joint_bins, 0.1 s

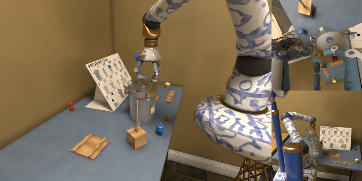R joints -61 45 -86 118 50 69 7, 435 -10 226, -1 1 -100, 60 -80 -2, 39, tips 0 -28 133, 25 13 132, -23 14 132. Torso joints 582. Base. Camera 276 649 453, 30 -87 -38, -94 -33 0

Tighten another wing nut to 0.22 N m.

135 119 136 127 119 121 93 72 128 128 128 128 128 128 128 128 128 127 128 128 128
